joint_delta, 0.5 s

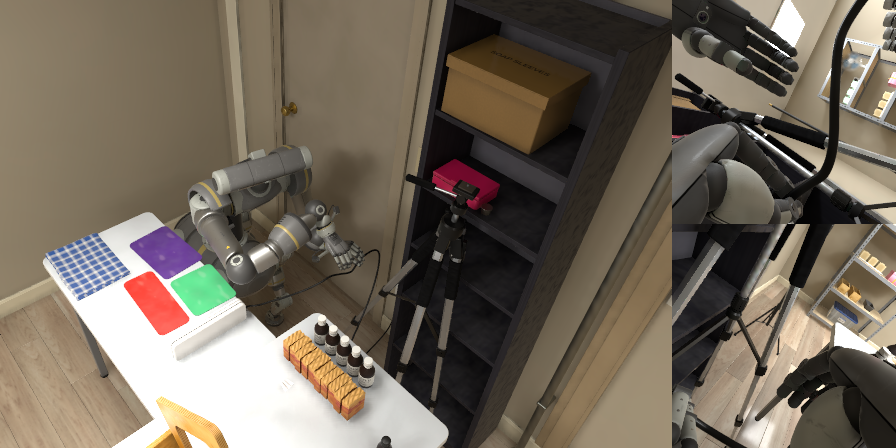R joints 140 19 -74 112 -123 99 -89, 704 57 929, 5 14 -99, 100 -4 4, 50, tips 12 8 105, 18 70 105, 3 70 105, -10 70 102, -23 71 92. L joints 50 14 -24 137 -43 -48 22, 709 134 860, 87 28 -42, -48 24 -84, 0, tips 11 -34 104, 15 -41 105, 3 -37 104, -11 -38 102, -23 -40 92. Torso joints 37. Camera 1652 -919 2293, -53 53 -66, 67 74 4

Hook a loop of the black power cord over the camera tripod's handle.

R458466443460466501537483t500508500i500490500m500490500r500490500l500493500 L500500500501501499499500t503483493i502511495m501503498r500500500l500500500
